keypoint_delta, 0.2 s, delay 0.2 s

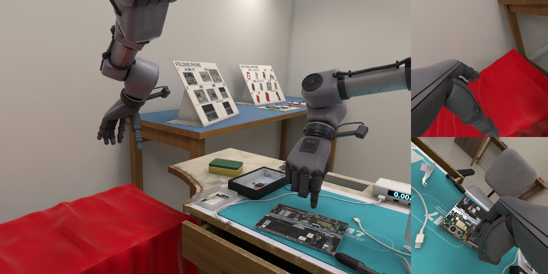R 232 275 573, 0 100 0, -59 0 -81, 0, tips 21 44 80, 20 46 124, 5 43 75, -11 40 66, -27 38 60. L -221 213 805, 0 100 0, 74 0 -67, 96, tips 15 12 123, 26 -105 124, 5 -106 125, -16 -106 122, -40 -102 103. Base. Camera 1077, 0 23 97, 100 -2 0

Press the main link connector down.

R507523495t501501501i500502501m500500500r500500500l500499500 L500500500
